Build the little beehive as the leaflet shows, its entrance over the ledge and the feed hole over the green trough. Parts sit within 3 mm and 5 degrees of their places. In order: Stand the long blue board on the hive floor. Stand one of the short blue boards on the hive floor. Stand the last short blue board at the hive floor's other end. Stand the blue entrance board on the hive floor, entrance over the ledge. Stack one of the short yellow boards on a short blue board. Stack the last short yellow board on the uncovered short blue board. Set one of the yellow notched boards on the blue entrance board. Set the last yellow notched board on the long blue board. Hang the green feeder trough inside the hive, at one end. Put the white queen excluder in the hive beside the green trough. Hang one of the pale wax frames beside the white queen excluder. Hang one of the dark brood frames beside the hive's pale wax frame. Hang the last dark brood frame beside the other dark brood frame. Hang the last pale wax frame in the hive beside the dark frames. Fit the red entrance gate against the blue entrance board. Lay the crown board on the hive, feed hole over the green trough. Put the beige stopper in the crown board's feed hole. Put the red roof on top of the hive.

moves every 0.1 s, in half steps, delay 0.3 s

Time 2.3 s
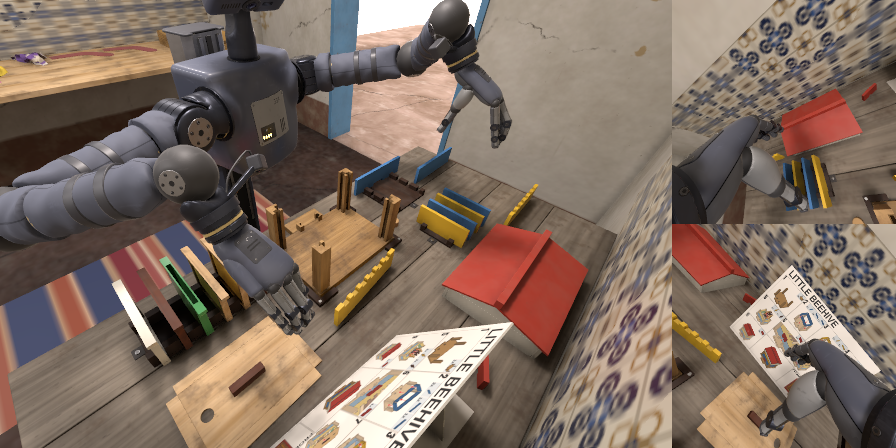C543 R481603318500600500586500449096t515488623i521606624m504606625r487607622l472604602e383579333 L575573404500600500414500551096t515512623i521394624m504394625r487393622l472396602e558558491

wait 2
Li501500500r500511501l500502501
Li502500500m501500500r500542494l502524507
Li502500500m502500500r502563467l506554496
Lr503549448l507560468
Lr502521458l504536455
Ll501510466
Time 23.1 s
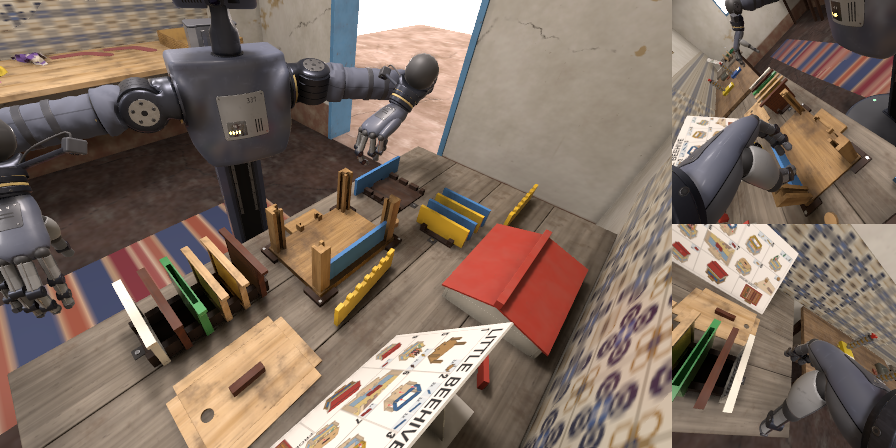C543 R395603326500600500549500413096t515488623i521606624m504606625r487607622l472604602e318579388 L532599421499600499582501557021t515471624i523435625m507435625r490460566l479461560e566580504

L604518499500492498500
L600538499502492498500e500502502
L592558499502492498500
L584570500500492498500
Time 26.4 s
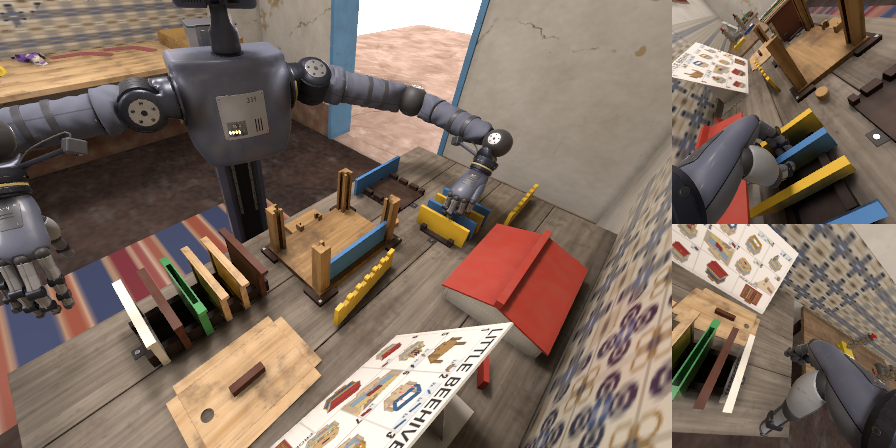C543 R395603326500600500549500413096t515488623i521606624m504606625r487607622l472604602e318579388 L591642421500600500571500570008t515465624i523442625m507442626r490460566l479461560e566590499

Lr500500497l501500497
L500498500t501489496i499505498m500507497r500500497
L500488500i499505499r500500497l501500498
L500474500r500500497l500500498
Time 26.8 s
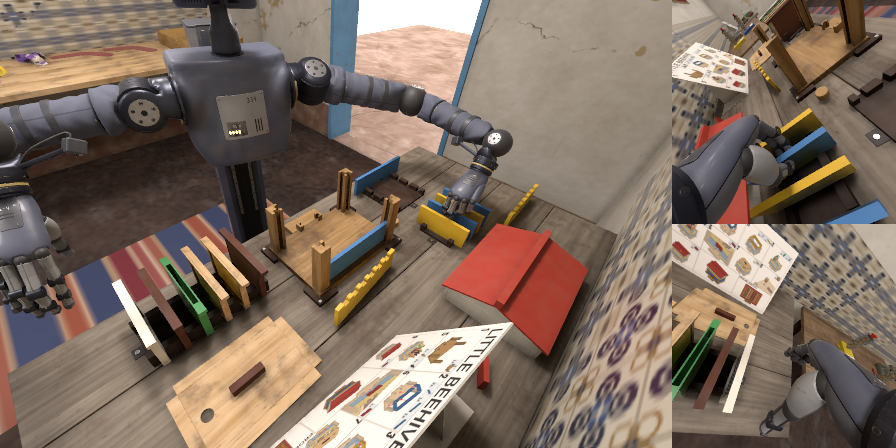C543 R395603326500600500549500413096t515488623i521606624m504606625r487607622l472604602e318579388 L591642421500600500571500570006t515464624i523442625m506443625r490460564l479461558e566590499

L496444501r500500497l500500498e503478507
L486416499e505470507
L463406501r500499497l500499498e503470515
L443410501
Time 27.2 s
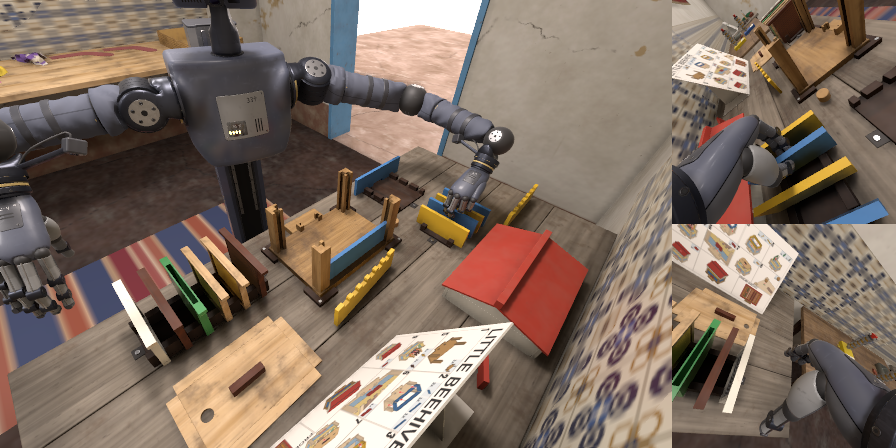C543 R395603326500600500549500413096t515488623i521606624m504606625r487607622l472604602e318579388 L591638421500600500571500570006t515464624i523443625m506443625r490460560l479461555e566588499

L431416501
L425420500r499499499l500499498
L421426499
L414436500
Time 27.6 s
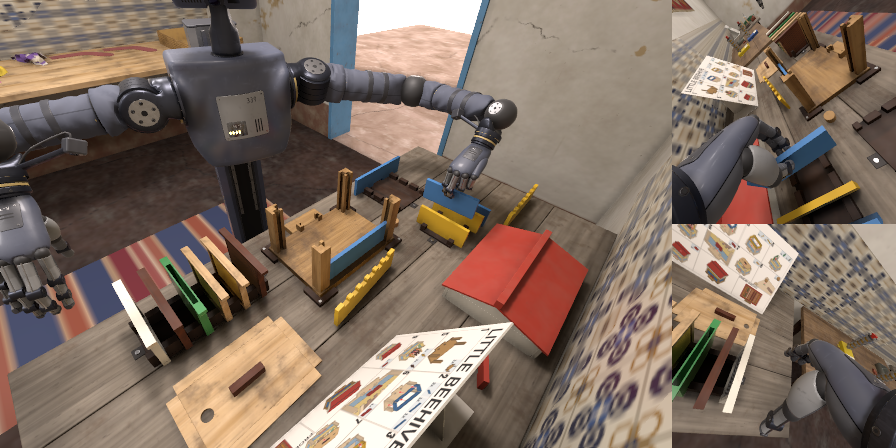C543 R395603326500600500549500413096t515488623i521606624m504606625r487607622l472604602e318579388 L581618421501600500571500570006t515464624i523442625m506443625r490459557l479460553e566582504

L404456500r500498499
L396476501
L392492500
L392498500
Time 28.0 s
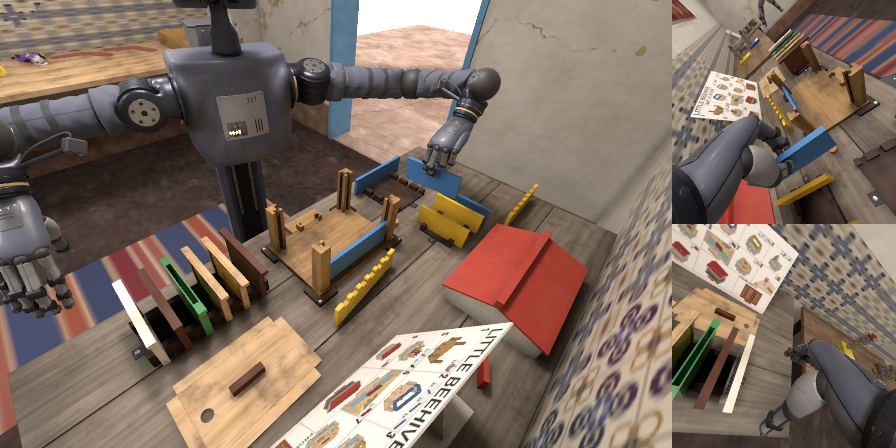C543 R395603326500600500549500413096t515488623i521606624m504606625r487607622l472604602e318579388 L563603421501600500571500570006t515464624i523442625m506443625r490459557l478459551e565579508

L396500501
L406500501t500490497
L435500500e503496493
L465500500
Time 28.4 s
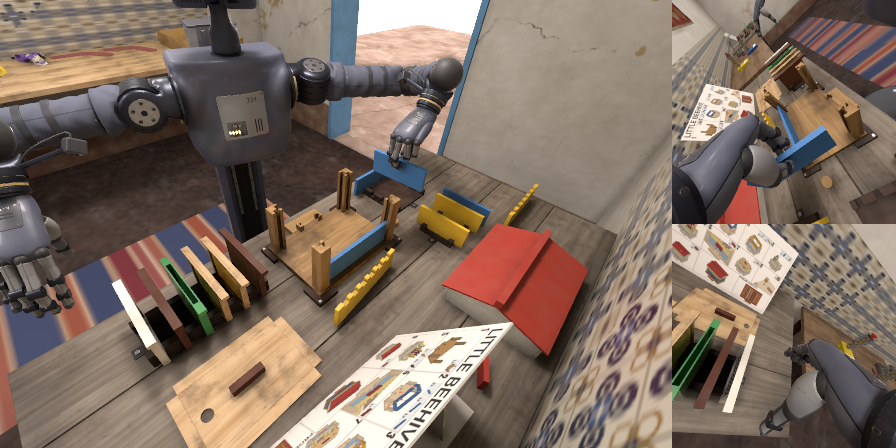C543 R395603326500600500549500413096t515488623i521606624m504606625r487607622l472604602e318579388 L539601421501600500571499570006t515463624i523442625m506443625r490457556l478459551e565579509

L486500499
L496500499502500502500
hold
hold
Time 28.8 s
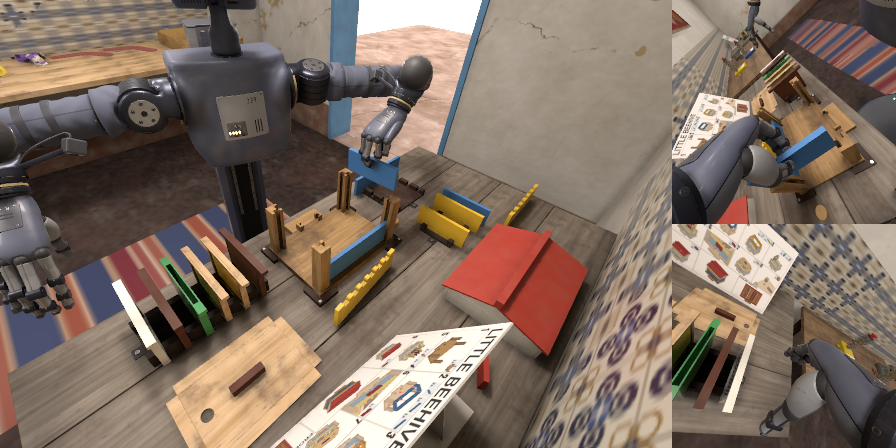C543 R395603326500600500549500413096t515488623i521606624m504606625r487607622l472604602e318579388 L527601421501600500571500570006t515464624i523443625m506444625r490457556l478459551e565578508

L502504500500502502500
L502510500497504504500
L502514500497506506500
L502514500499506508500
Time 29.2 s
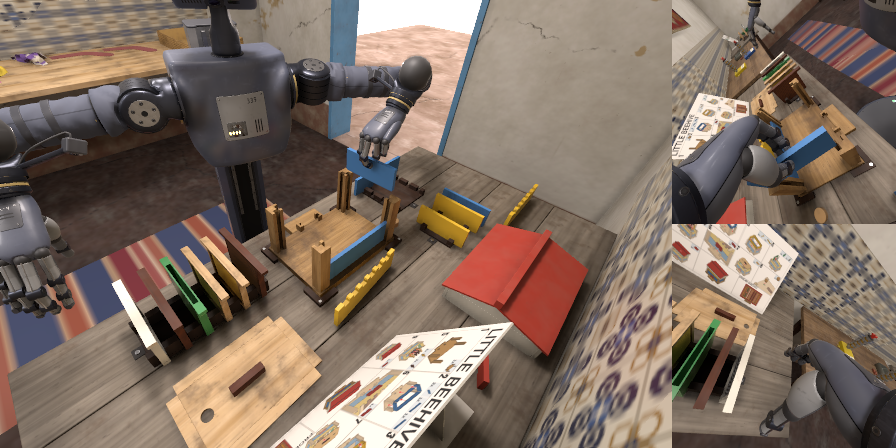C543 R395603326500600500549500413096t515488623i521606624m504606625r487607622l472604602e318579388 L526601421500600500571500570006t515464624i523443625m506444625r490457556l478459551e565579507

L502514500
L502514500500502502500
L500518500
L500520500t499489496
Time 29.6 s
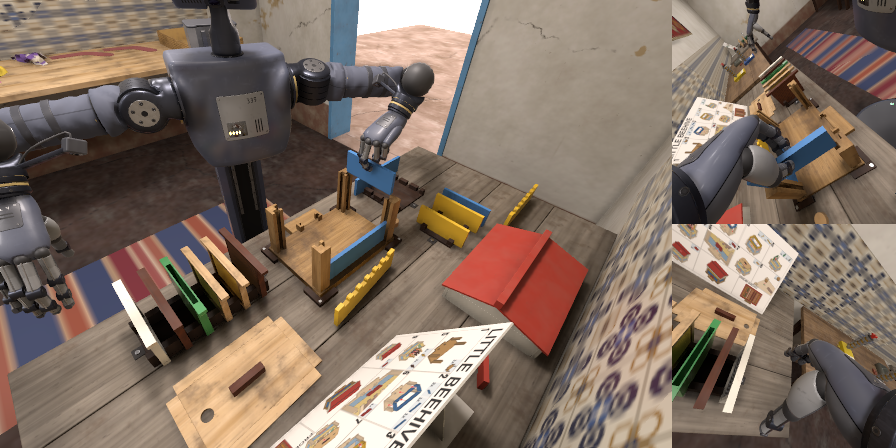C543 R395603326500600500549500413096t515488623i521606624m504606625r487607622l472604602e318579388 L527604421495600499574504567006t515464624i523443625m506444625r490457556l478459551e565579509

L500518500
L500512500
hold
hold
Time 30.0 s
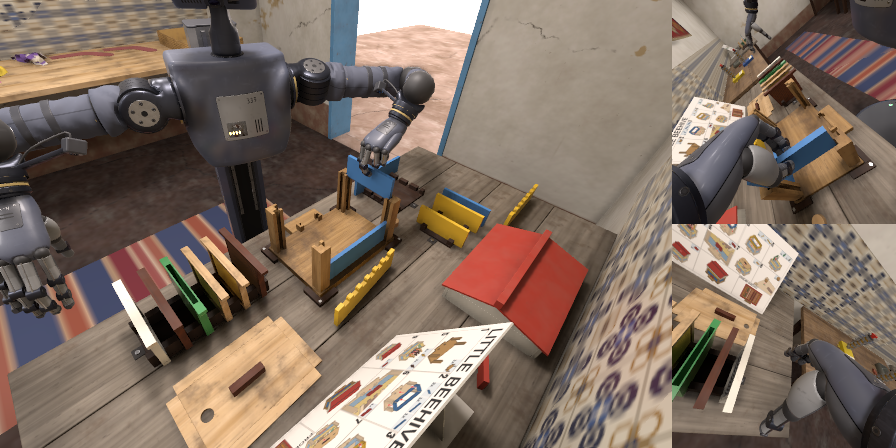C543 R395603326500600500549500413096t515488623i521606624m504606625r487607622l472604602e318579388 L527608421495600499574505567006t515464624i523443625m506444625r490457556l478459551e565580510

L500500500
hold
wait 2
L500506500
L498514502
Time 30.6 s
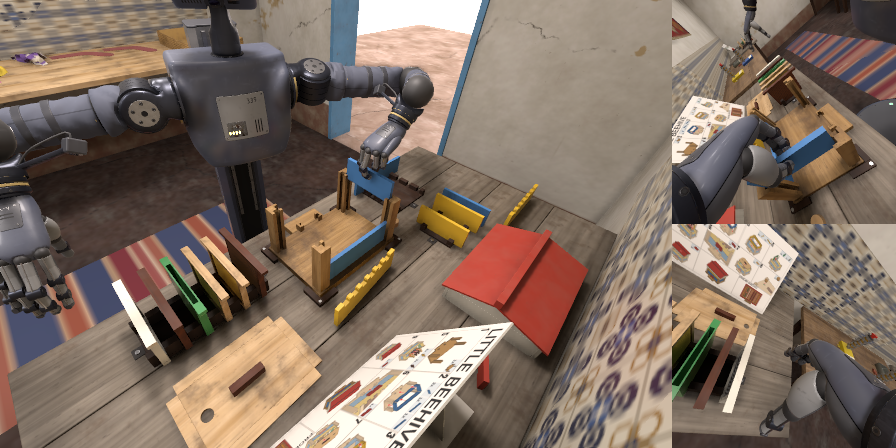C543 R395603326500600500549500413096t515488623i521606624m504606625r487607622l472604602e318579388 L527610421495600499574505567006t514464624i523443625m506444625r490457556l478459551e564580510

L498522502
L500530500
L500544500
L500554500498500498500
L500560502
